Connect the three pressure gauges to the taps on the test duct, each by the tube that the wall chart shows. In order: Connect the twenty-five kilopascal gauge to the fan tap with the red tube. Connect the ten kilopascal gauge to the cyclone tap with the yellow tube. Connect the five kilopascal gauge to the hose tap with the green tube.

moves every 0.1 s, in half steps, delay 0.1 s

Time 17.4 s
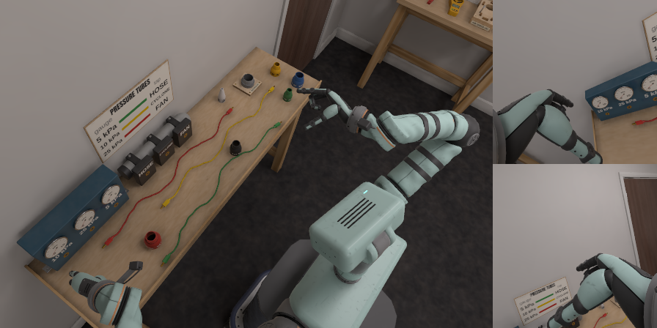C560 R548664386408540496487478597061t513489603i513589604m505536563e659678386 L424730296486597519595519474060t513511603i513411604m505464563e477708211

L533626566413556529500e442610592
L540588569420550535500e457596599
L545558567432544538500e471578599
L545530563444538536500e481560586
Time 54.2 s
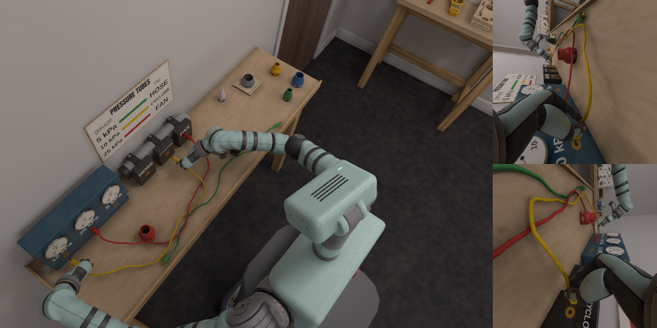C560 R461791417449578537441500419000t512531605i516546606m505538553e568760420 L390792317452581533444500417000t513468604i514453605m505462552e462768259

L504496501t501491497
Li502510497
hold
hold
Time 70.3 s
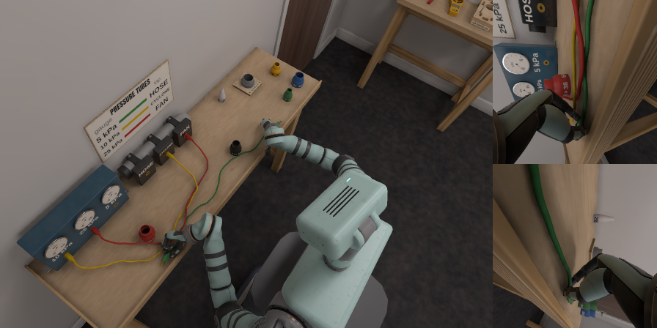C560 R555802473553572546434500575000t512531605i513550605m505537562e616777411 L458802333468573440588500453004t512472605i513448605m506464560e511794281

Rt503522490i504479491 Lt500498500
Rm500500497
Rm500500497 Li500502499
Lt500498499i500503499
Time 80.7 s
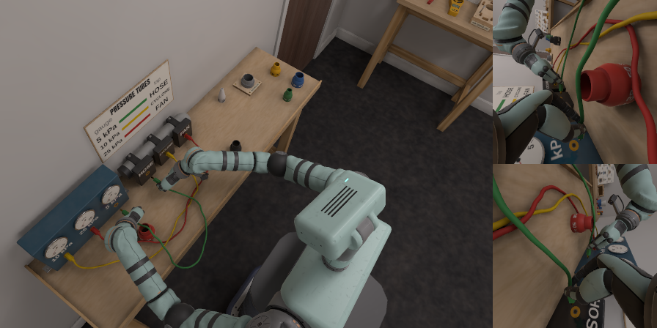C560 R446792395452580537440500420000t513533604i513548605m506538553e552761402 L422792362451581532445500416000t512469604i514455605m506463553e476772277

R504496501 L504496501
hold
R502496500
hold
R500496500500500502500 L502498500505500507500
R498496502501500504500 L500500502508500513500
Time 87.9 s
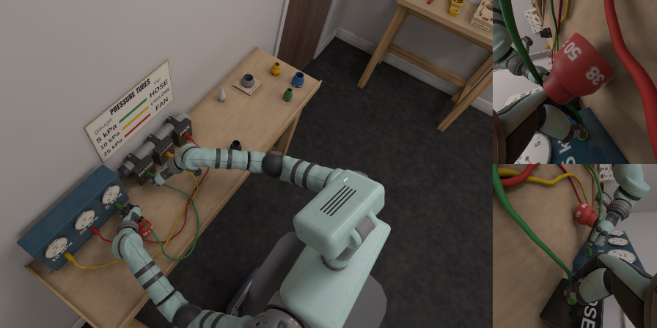C560 R439792400448576539440500420000t513531604i515549605m506537555e547758399 L416793368431556547444501417000t512470604i514453605m506463556e481778276

R502494500i498505500m500499503 L502494500i499493500
R507482497t500498500i499502500m500500502 L504484499t500502500i500498500m500500502
R516464490 L511470494
R529446480502500502500 L518456485
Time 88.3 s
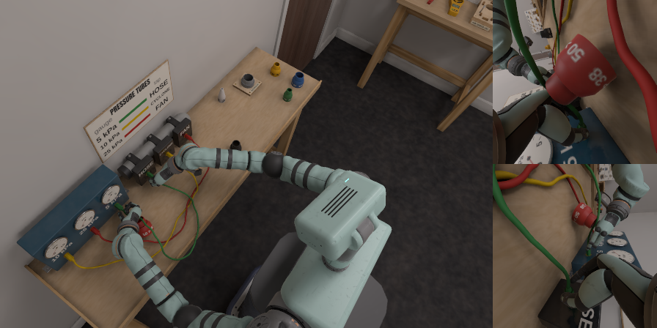C560 R439791400448576539440500420011t513522604i513556605m506536561e547757400 L416792368432556547444502417011t513477605i513444605m505464562e481778276

R543436472503500505500i500499500 L526446476e499502482
R556436464505500509500 L532442464500502500500e500504474
R567442455508500511500 L533442452e497504463
R570446452508500511500 L536446447
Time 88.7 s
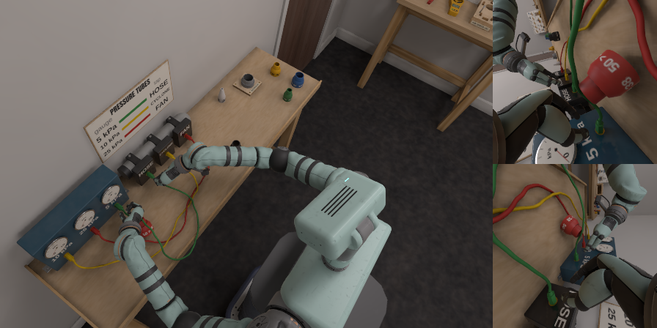C560 R449777393445572542440500420010t513523604i513556605m506536562e557761408 L422780361432556547444501417010t513477604i513444605m505464562e481779268

R570446452508500511500 L535448445498500498500
R568448453508498511500 L532450446
R563450455508498511500 L529456452
R556456462508500511500e516514500 L524462459
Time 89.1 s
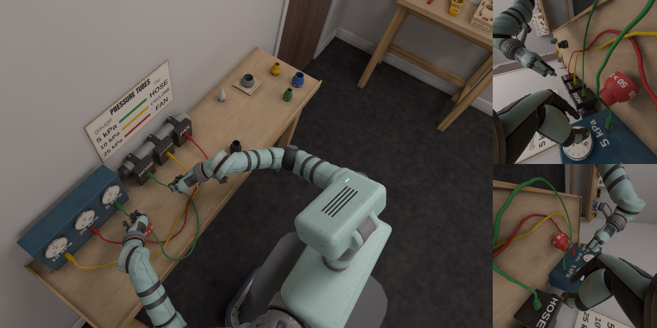C560 R464765383438564546440500420010t513523604i513555605m506536562e564764411 L429769349432556547444501417010t513477604i513444605m505464562e480779258

R547462469507500509500 L521468467
R534472475503500505500 L516474476
R525480483504500503500 L513482484e499496492
R513488492502500502500 L507490491e500500498
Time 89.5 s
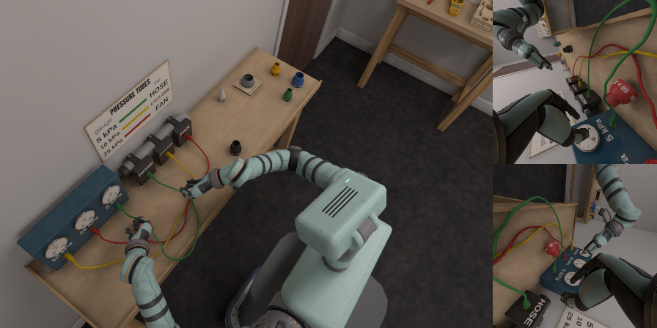C560 R472758376435558549440500420010t513523604i513555605m506536562e566765411 L433763342432557547444501417010t513477604i513444605m505464562e479777253

Le500500502
hold
hold
L512506502498500498500
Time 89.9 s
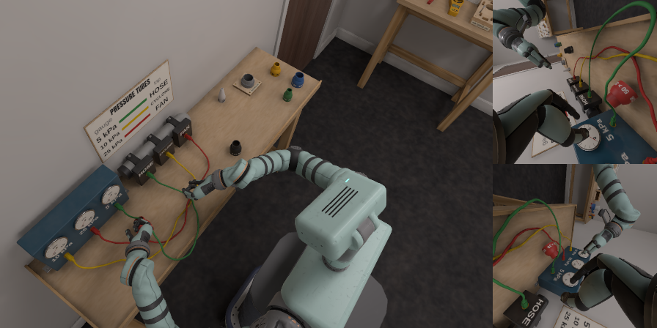C560 R473757376435557549440500420010t513523604i513555605m506536562e566765411 L433763342432557547444501417010t513477604i513444605m505464562e479778253

L521516507497502495500
L530528513493502493500
L536540516491502491500
L538548518493502491500
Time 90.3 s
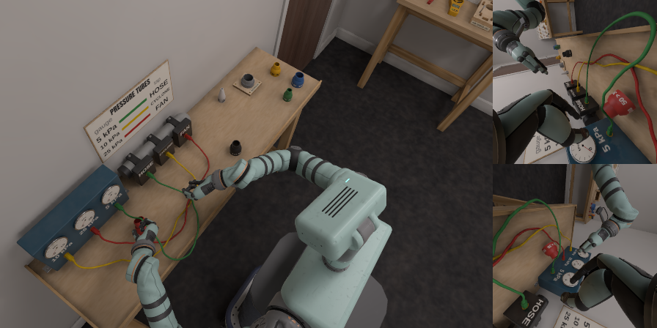C560 R473757376435557549440500420010t513523604i513555605m506536562e566765411 L439770344436562545443500418010t513477604i513444605m505464562e481779253

L534550517493504491500e524522514
L522546513495502493500e522520513
L511542510497502495500e519516509
L503534507e513512506
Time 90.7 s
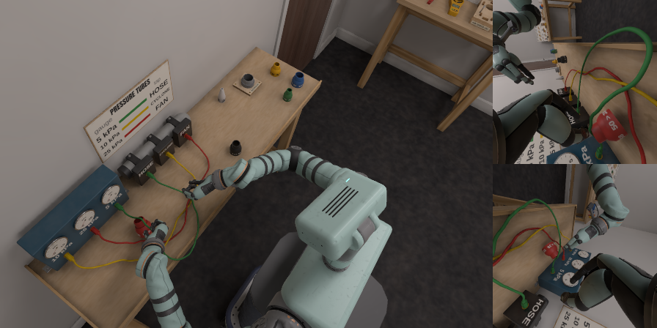C560 R473757376435557549440500420010t513523604i513555605m506536562e566765411 L444781347440567543441500419010t513477604i513444605m505464562e486784255

L499522504500500500500
L500510500
hold
hold
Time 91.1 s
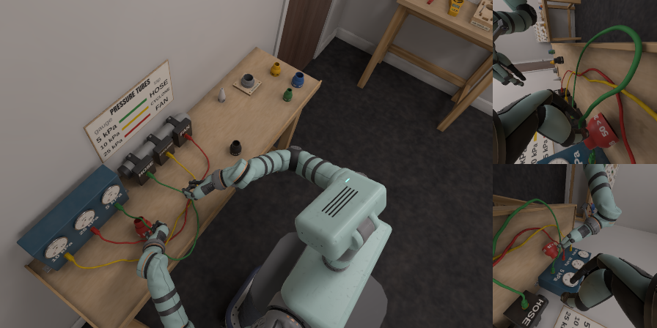C560 R473757376435558549440500420010t513523604i513555605m506536562e566765411 L444784348440567544441500419010t513477604i513444605m505464562e487785255

L502496500
Lt500497500i500502500
Lt500495500i500504500
Li500504500
Lt500496500i500505500
Lt500496500i500505500
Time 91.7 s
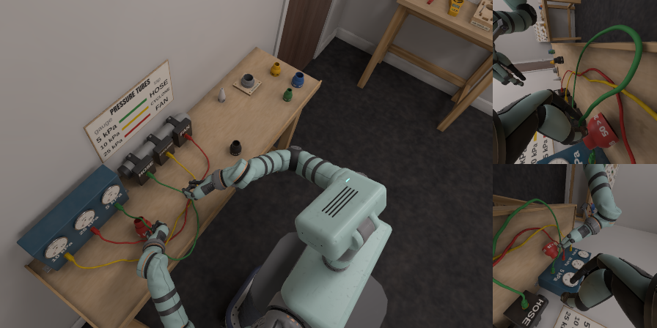C560 R473757376435557549440500420010t513523604i513555605m506536562e566765411 L444784348440567543441500419005t513473604i513447605m505464562e487785255

Lt500496500i501505500
Lt500496500i501505500
Lt500496500i501505500
Lt499495500i500506499
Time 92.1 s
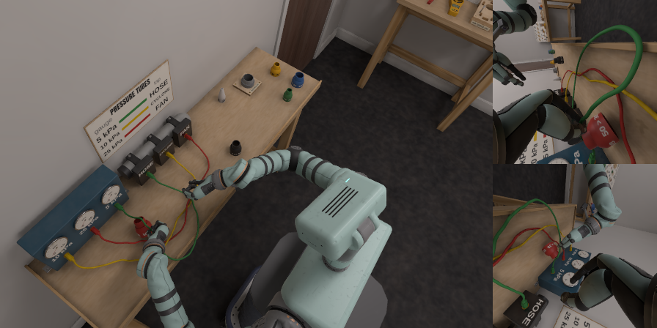C560 R473757376435557549440500420010t513523604i513555605m506536562e566765411 L444784348440567543441500419000t513470605i514452606m505464562e487785255

Lt499494500i500507499
Lt500492499i501507498
Lt500492498i501508498
Lt500486496i502512496m500500498
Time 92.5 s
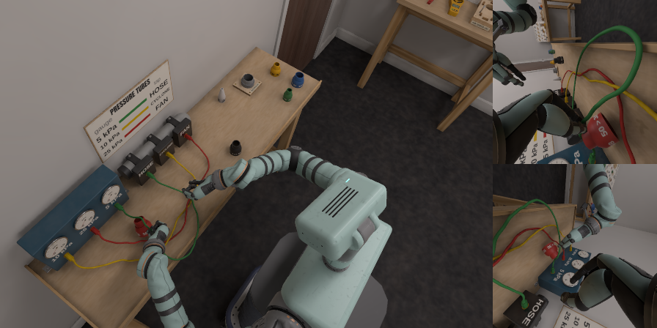C560 R473757376435557549440500420010t513523604i513555605m506536562e566765411 L444784348440567543441500419000t513469606i513454606m505464562e487785255

Lt501483494i503516494m500500497
hold
Lm500500497
Lm500500497
hold
Lm500500497
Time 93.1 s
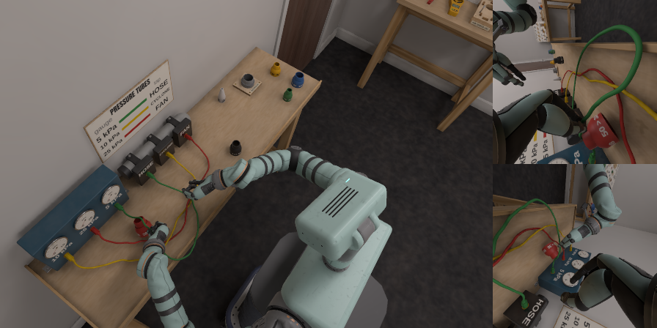C560 R473757376435557549440500420010t513523604i513555605m506536562e566765411 L444784348440567543441500419000t513468606i514454606m505464557e487785255

L500490500
L496482501m500500497
L491476503
L488474500500502500500m500499498
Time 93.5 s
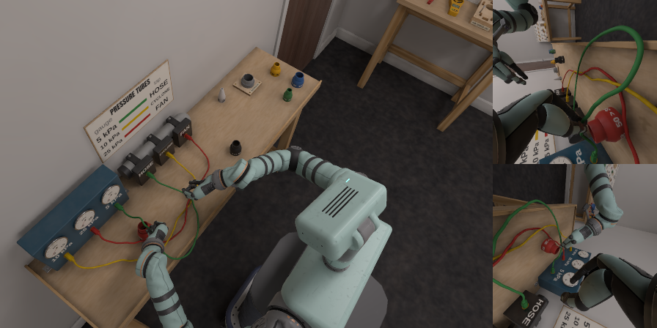C560 R473757376435557549440500420010t513523604i513555605m506536562e566765411 L443782348440567543441500419000t513468606i514454606m505464554e486784255

L481480491500506500500
L476490482500510502500m500499499
L477500478500512502500
L477506476500512500500
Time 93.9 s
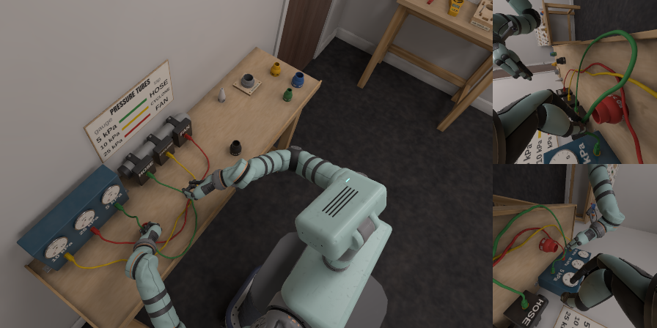C560 R473757376435557549440500420010t513523604i513555605m506536562e566765411 L438779346442567547437500422000t513468606i514454606m505462553e482781254

L478510474500512500500
L481510477500512500500
L485508482500510500500
L486504486500508500500
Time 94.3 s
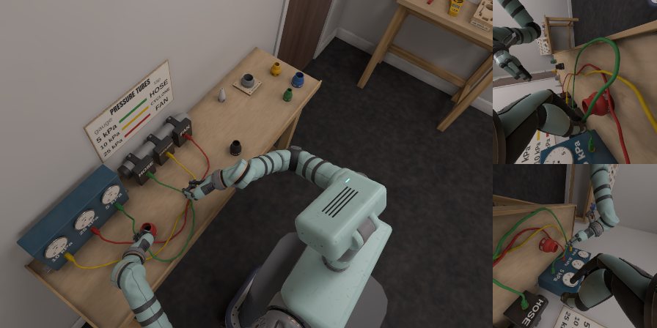C560 R473757376435557549440500420010t513523604i513555605m506536562e566765411 L433782341447567552430500428000t513468606i514454606m505462553e480778251

L490502488500508500500
L493502491
L499500496500502502500
hold
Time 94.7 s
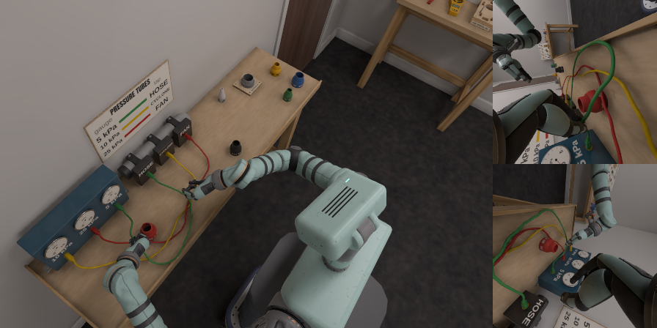C560 R473757376435557549440500420010t513523604i513555605m506536562e566765411 L431783338449567554427500432000t513468606i514454606m505462553e479777250

L502498500500500500500
hold
hold
L502506498e507508509
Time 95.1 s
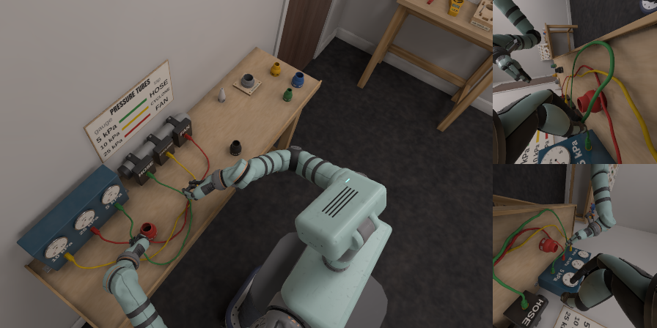C560 R473757376435557549440500420010t513523604i513555605m506536562e566765411 L431783338450567554427500432000t513468606i514454606m505462553e479777250

L503520496
L501532496
L501540496
L501540494
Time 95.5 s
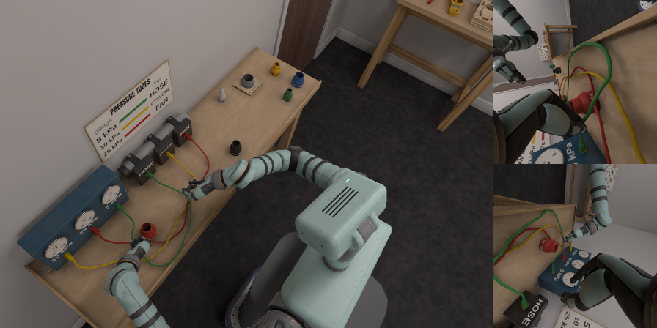C560 R473757376435557549440500420010t513523604i513555605m506536562e566765411 L431790338450567555427500432000t513469606i514454606m505462553e483781250

L503534494
L503526496
L502516498
L502506498
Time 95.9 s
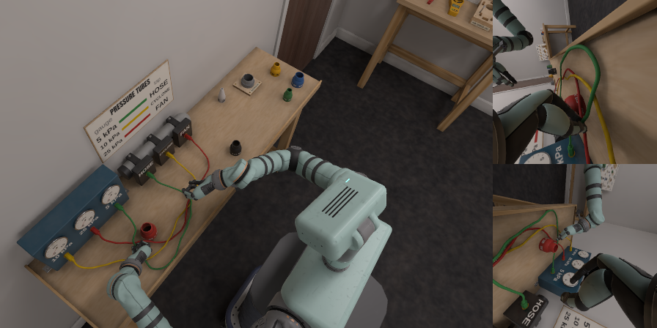C560 R473757376435557549440500420010t513523604i513555605m506536562e566765411 L431797337450567555427500432000t513469606i514454606m505462553e485783250

hold
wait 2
Li503516494
Lt500490497i501509497m500500502
Lt500501498i500498499m500501506
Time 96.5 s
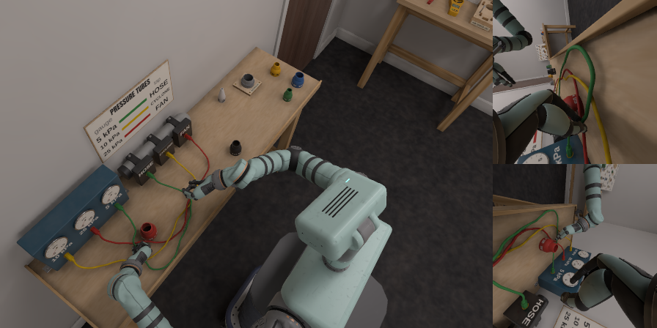C560 R473757376435557549440500420010t513523604i513555605m506536562e566765411 L431797336450567555427500432000t514469606i514454606m505462553e485783250

Lt499508499i499491499m500500507
Lt499509499i499491499m500500504
Lt499508499i499491499m500500502
Lt500503500i499493499m500500502
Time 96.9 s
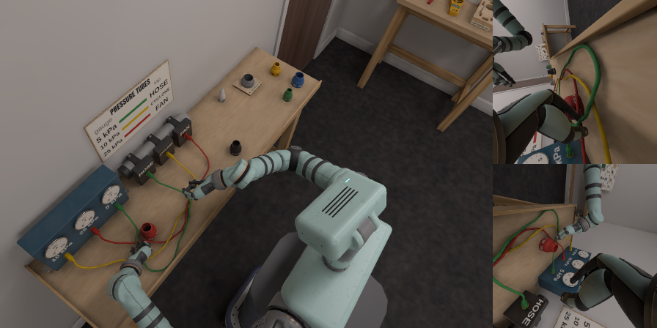C560 R473757376435557549440500420010t513523604i513555605m506536562e566765411 L431797336450567554427500432008t513475605i513446605m505463559e485783250

Li500498500
Li500501500m500500502
Li500502501
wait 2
L502494500
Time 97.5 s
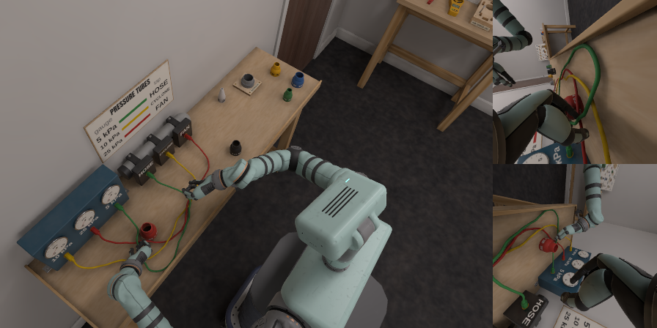C560 R473757376435557549440500420010t513523604i513555605m506536562e566765411 L431797337450567554427500432011t512477605i513443606m505463562e485783250

L504478499
L507460495500498500500
L510438489
L511424483502496502500e485484482
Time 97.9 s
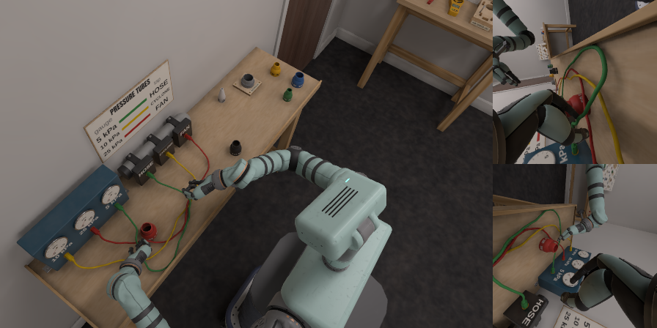C560 R473758376435557549440500420010t513523604i513555605m506536562e566765411 L432792336449567554427500431011t513477605i513444606m505463562e484782249

L510416473505490505500
L507414465507486507500
R504496499 L506416462507484507500
L506422462507486507500
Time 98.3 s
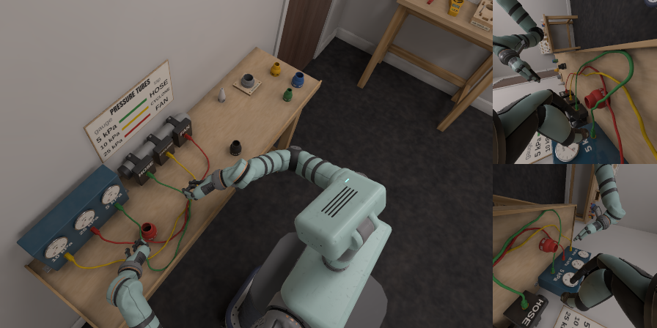C560 R473757376435557549440500420010t513523604i513555605m506536562e566765411 L433774329442563552433500425011t513477605i513444606m505463562e482778242

L505432468505488505500e495486479
L504446474503490505500
L505458482503492505500
L504470488504494503500
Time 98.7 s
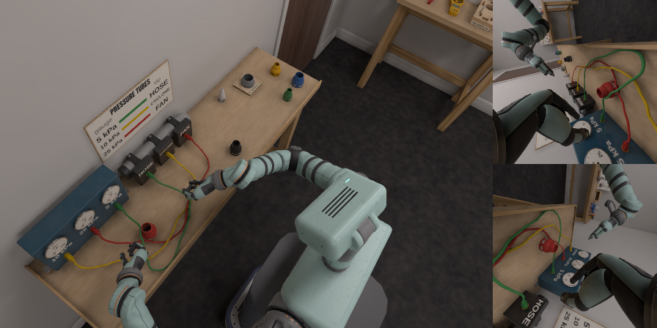C560 R473757375435557549440500420010t513523604i513555605m506536562e566765411 L433759322435558548441500419011t513477605i513444606m505463562e480773235

L503484494
hold
hold
R500498498t500498500i500502500
R493506491500494500500t500493500i500508500
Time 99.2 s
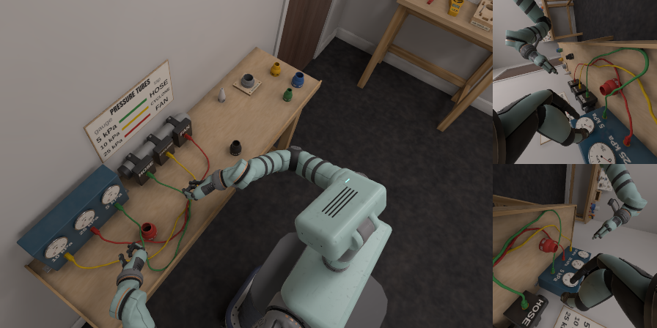C560 R473757375435557549440500420010t513523604i513555605m506536562e566765411 L433758321434558548442501419011t513477605i513444606m505463562e480773235

R485516480500486500500t500487500i500513500
R472528468500480498500t500488500i500512500 L502496498
R462538458498474498500
R455546449498470498500
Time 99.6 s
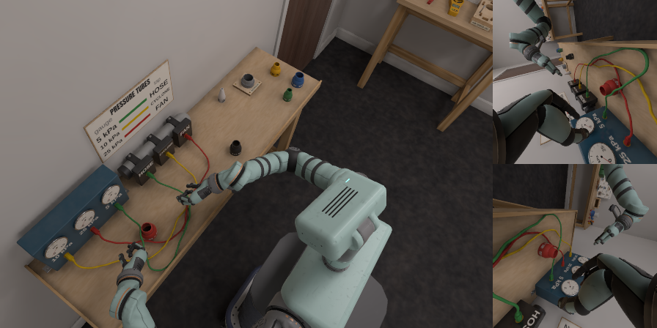C560 R468763370430558541449501414029t513511604i513568605m506536562e563765409 L433758321434558548442501419011t513477605i513444606m505463562e480773234

R453548447498468498500
R455546449498468498500
R457544451498468498500e466492473
R462538458498472498500
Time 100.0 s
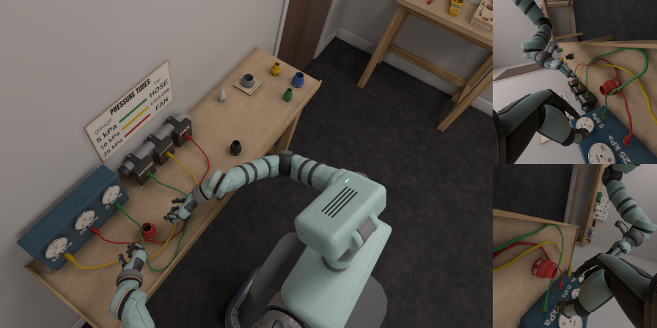C560 R458773359424560526468501405032t513509604i513570605m506536562e558764405 L433758321434558548442501419011t513477605i513444606m505463562e480773234

R471530465498478500500
R478522474498484500500
R487514482498488500500
R496504489500494500500
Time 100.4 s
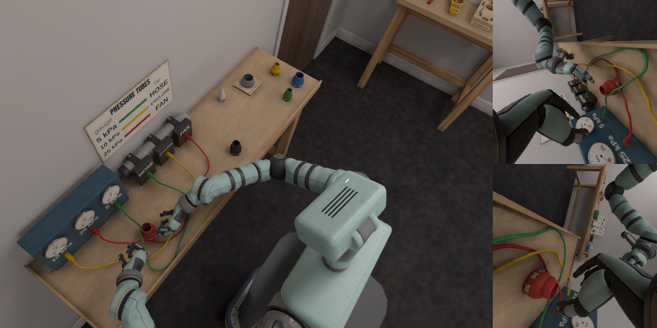C560 R450780351422561512485500401032t513509604i513570605m506536562e551763400 L433758321434558548442501419011t513477605i513444606m505463562e480772234

R500500498
hold
hold
R500500500 L497496491
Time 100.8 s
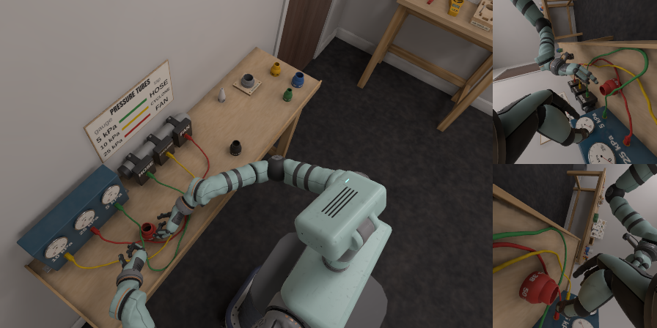C560 R449782350422561510488500401032t513509604i513570605m506536562e550762399 L433758321434558548442501419011t513477605i513444606m505463562e480772234

R496504501 L489496480
R494506501 L480498469
R492510501 L474498460
R490512500 L472496455
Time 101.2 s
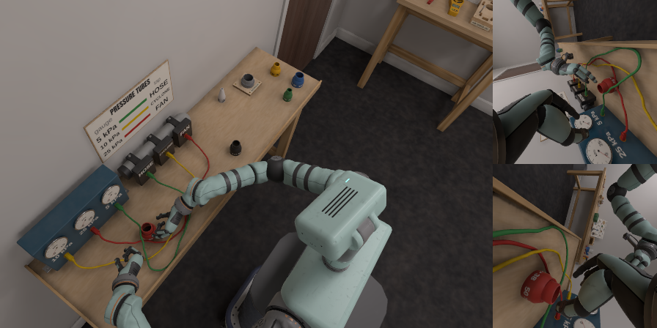C560 R447783350422561510488500401032t513509604i513570605m506536562e549763397 L429758316434558548442501419011t513477605i513444606m505463562e481771231

R488514502 L471496453e504496486
R485516504 L469496453
R485516504 L470496455
R488512502500500500500 L470496455500498502500
